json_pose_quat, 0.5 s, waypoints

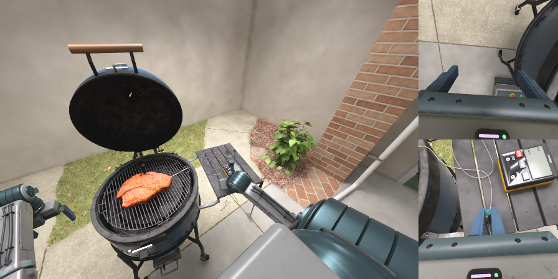R 466 -387 33, 57 -19 -80, -34 -94 -2, 10. L 713 335 19, 0 0 -100, 0 -100 0, 110. Camera 126 -50 656, 67 -46 -58, -56 -83 0
{"right": {"position": [0.466, -0.387, 0.033], "rotation": [0.044, 0.934, -0.168, 0.311], "gripper": 0.010}, "left": {"position": [0.713, 0.335, 0.019], "rotation": [0.001, -1.000, 0.000, 0.001], "gripper": 0.110}}

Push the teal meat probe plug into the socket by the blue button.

{"right": {"position": [0.486, -0.419, 0.083], "rotation": [0.054, 0.939, -0.204, 0.271], "gripper": 0.000}}
